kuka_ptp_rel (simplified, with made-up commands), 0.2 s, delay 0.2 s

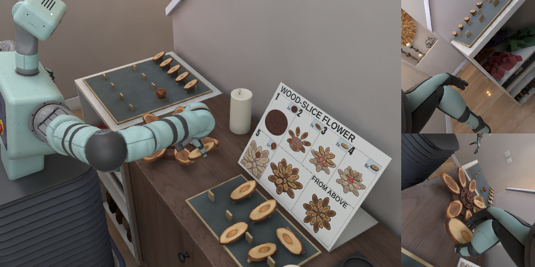R joints 39 115 -33 113 -57 58 82, 447 -376 940, 27 -13 -95, 15 98 -9, 38, tips 12 12 105, 18 62 105, 3 63 105. L joints -52 31 54 134 101 -68 -4, 179 491 808, 0 0 -100, -100 0 0, 81, tips 13 10 103, 18 -89 104, 3 -90 105. Torso joints 163. Base. Camera -80 -1259 1816, 40 67 -62, 85 -52 -1

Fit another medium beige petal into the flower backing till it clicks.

R: PTP_REL {A1 11.01, A2 -11.15, A3 -3.99, A4 3.25, A5 -21.83, A6 8.92, A7 17.77}
R: GRIP(23.9)
L: PTP_REL {A1 -0.02, A2 -0.03, A3 0.04, A4 -0.06, A5 0.11, A6 0.00, A7 -0.11}
